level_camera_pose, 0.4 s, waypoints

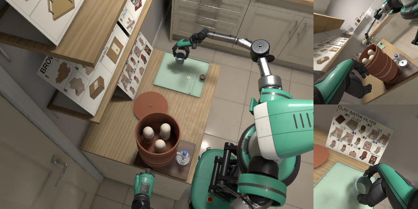R 143 1419 1025, -10 97 -23, -92 0 40, 51, tips 15 12 124, 24 78 125, 6 78 125, -10 40 60, -21 40 54. L -45 1168 208, -11 95 29, -24 26 -94, 24, tips 15 -27 124, 23 -67 125, 6 -66 125, -10 -40 66, -22 -40 59. Base. Camera 1556, 0 90 43, 100 0 0
R536855506490597477408500540051t500500500i500500500m500500500r500500500l500500500 L489792302489595529476526406024t500500500i500500500m500500500r500500500l500500500 B500500500

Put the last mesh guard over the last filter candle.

R532841485496596474402501520036t501516498i499492499m500492498r500501497l500501498 Lt500499500l501500499
